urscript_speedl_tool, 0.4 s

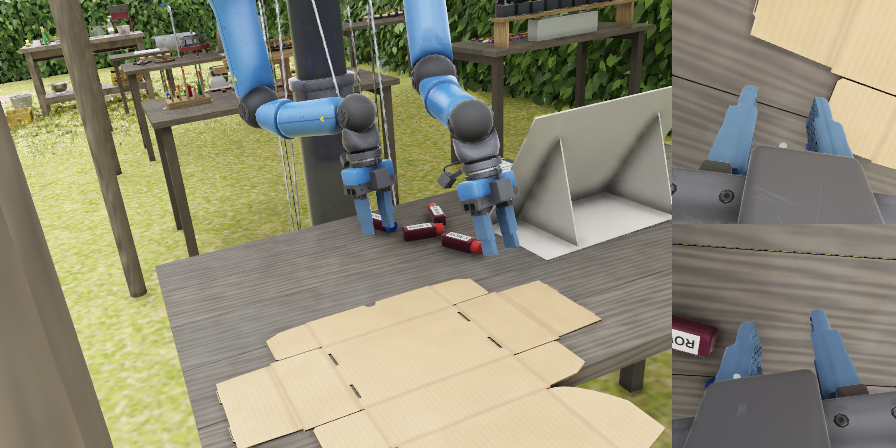R 34 471 1094, 10 98 -17, -81 -2 -59, 41. L 241 471 952, 15 94 -31, -86 -3 -51, 41. Base. Camera 536, -4 39 92, 99 11 0

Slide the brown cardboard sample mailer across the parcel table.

speedl(in_tool([0.195, 0.165, 0.045, -0.07, 0.38, 0.22]), a=5) # right
rq_move(145) # right
speedl(in_tool([0.153, 0.033, 0.058, -0.10, 0.44, 0.33]), a=5) # left
rq_move(145) # left
set_base([0.000, 0.000, 0.000])
